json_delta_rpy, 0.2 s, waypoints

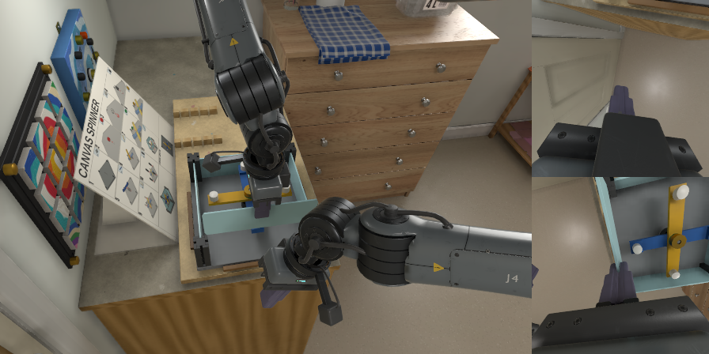R 276 85 994, 0 -1 -100, -1 -100 1, 3. L 293 250 965, 37 0 -93, -93 0 -37, 0. Base. Camera 373 506 1572, -16 -65 -74, -98 19 4

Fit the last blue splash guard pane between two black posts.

{"right": {"position": {"x": 0.4, "y": 0.3, "z": -12.1}, "rotation": {"roll": 0.1, "pitch": -0.1, "yaw": 0.0}, "grip": 0.00}, "left": {"position": {"x": 0.3, "y": 0.2, "z": 0.1}}, "base": {"forward": -0.1, "left": 0.1, "turn_left": 0.0}}
